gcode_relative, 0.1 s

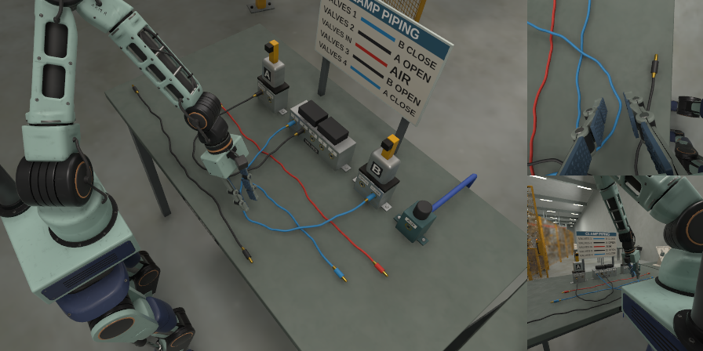R 390 -119 109, 13 -37 -92, -95 -33 0, 30. Base. Camera 79 -606 1008, 35 47 -81, 80 -59 0

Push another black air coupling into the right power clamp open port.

G91 G1 X-12.2 Y-8.3 Z-3.1 A-0.1 B-0.1 C-4.1 S29.6
